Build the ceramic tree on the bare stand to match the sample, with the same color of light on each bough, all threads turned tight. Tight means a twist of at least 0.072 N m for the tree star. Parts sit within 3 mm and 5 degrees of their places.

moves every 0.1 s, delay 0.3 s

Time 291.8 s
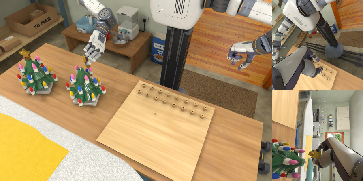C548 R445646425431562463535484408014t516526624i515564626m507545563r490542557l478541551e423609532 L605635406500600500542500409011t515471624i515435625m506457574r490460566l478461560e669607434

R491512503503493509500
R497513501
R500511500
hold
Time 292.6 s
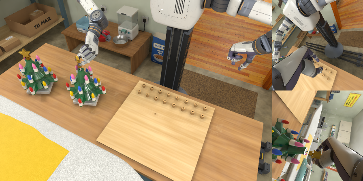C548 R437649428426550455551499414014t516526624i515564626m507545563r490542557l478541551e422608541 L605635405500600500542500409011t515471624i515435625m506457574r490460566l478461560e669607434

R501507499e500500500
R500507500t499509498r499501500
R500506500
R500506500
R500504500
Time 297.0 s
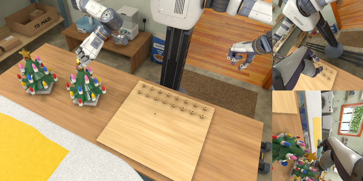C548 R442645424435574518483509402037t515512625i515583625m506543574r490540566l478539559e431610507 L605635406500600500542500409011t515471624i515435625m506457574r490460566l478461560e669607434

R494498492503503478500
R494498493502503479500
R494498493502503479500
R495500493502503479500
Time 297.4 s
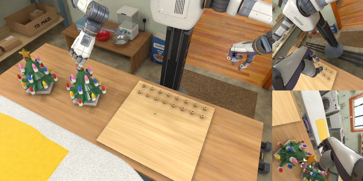C548 R441643421460589523482517403037t515512625i515583625m506543574r490540566l478539559e430610507 L605635406500600500542500409011t515471624i515435625m506457574r490460566l478461560e669607434

R495502494503503480500
R495505496502503482500
R497509498501502488500
R499513500
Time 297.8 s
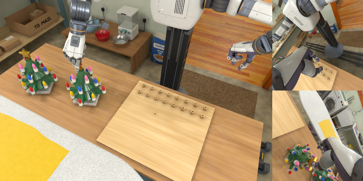C548 R440643418487595527484525404037t515512625i515583625m506543574r490540566l478539559e431611506 L605635406500600500542500409011t515471624i515435625m506457574r490460566l478461560e669607434

R500511501
hold
hold
hold
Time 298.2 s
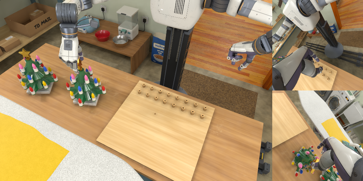C548 R440646417504596529487529405037t515512625i515583625m506543574r490540566l478539559e432614505 L605635405500600500542500409011t515471624i515435625m506457574r490460566l478461560e669607434

R501506499
R501510499
R501510500
hold
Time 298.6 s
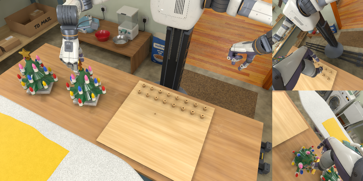C548 R440647417504596529486529405037t515512625i515583625m506543574r490540566l478539559e432614506 L605635406500600500542500409011t515471624i515435625m506457574r490460566l478461560e669607434

hold
hold
R498502495
R494504490
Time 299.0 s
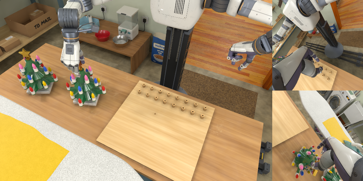C548 R440650417504596529486529405037t515512625i515583625m506543574r490540566l478539559e432616506 L605635406500600500542500409011t515471624i515435625m506457574r490460566l478461560e669607434

R489504487
R484502489
R481501496e501495496
R480500503e497494504
R482500511t499500499e494498510
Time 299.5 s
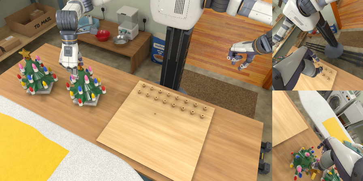C548 R438651414504596529486529405037t515512625i515583625m506543574r490540566l478539559e433616503 L605635406500600500542500409011t515471624i515435625m506457574r490460566l478461560e669607434

R487500516e492502515
R495500520e491504518
R502501521t499497500e490502521
R510500518
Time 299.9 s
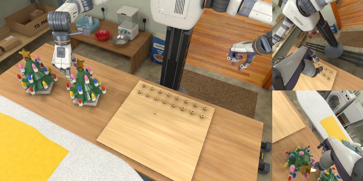C548 R431652414504596529486529405036t515512625i515583625m506543574r490540566l478539559e433614504 L605636405500600500542500409011t515471624i515435625m506457574r490460566l478461560e669607434

R516500513
R520499504
R521500497
R519500489t501499500
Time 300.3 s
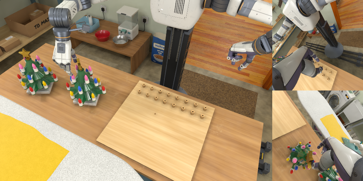C548 R431652422504596529486529405037t514512624i515583625m506543574r490540566l478539559e429615511 L605636406500600500542500409011t515471624i515435625m506457574r490460566l478461560e669607434

R513501484
R505500480t502500500
R498500479
R490500482t501502500
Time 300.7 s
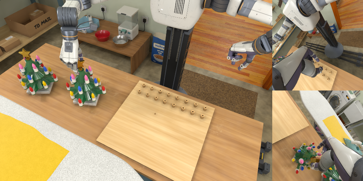C548 R438652422504596529486529405038t514510624i515583625m506543574r490540566l478539559e429616511 L605635406500600500542500409011t515471624i515435625m506457574r490460566l478461560e669607434

R484500487
R480500495t500503500
R479500503
R482501511t499502501
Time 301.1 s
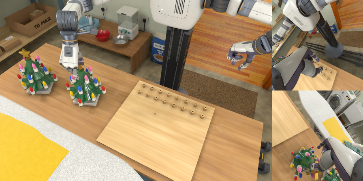C548 R438652414504596529487529405039t516509624i515583625m506543574r490540566l478539559e433615504 L605635406500600500542500409011t515471624i515435625m506457574r490460566l478461560e669607434

R486501517t498501501
R495501520
R502500521t498498500
R511500517
